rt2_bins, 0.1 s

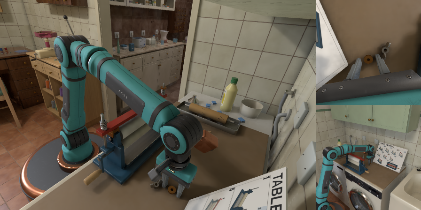R 670 -431 25, 0 0 -100, -87 49 0, 42. Base. Camera 626 -764 510, -6 87 -49, 99 10 7

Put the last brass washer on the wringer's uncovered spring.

0 128 128 128 128 128 129 251 128 128 128
